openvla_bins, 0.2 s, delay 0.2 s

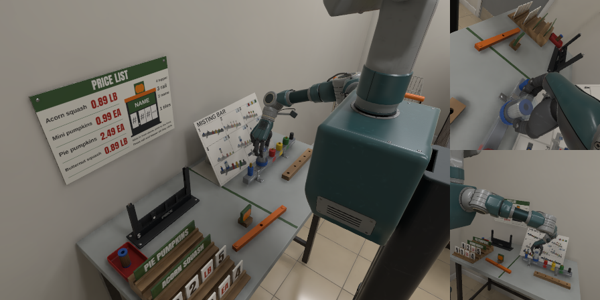R 166 6 1243, 2 82 57, -57 48 -67, 41, tips 15 18 124, 24 73 125, 6 74 125, -10 40 59, -21 39 54. Base. Camera 833, 0 -82 -57

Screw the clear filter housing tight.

128 128 128 129 181 166 69 128 128 128 128 128 128 128 128 128 128 129 127 128 128 128 128 128 128
